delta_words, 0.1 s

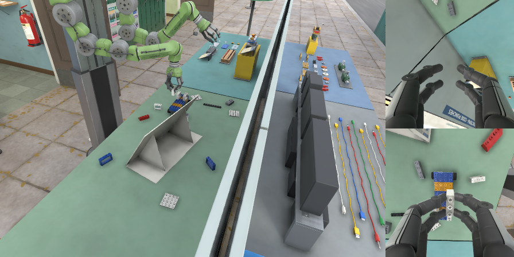R -84 721 1339, 0 100 -1, -96 0 29, 9, tips 18 -11 145, 18 14 145, -18 12 146, -18 -13 145. L 171 484 1604, 74 67 -5, -38 47 80, 26, tips 19 21 146, 18 -21 146, -18 -21 147, -18 21 146. Base. Camera 880, 3 61 79, 100 -5 0

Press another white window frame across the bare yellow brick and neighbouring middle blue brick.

R down 17 tipaway 0 close 9t500529481i501457469m500457468r501541472 L right 0 close 1i500500500m500500500r500500500 B500500500
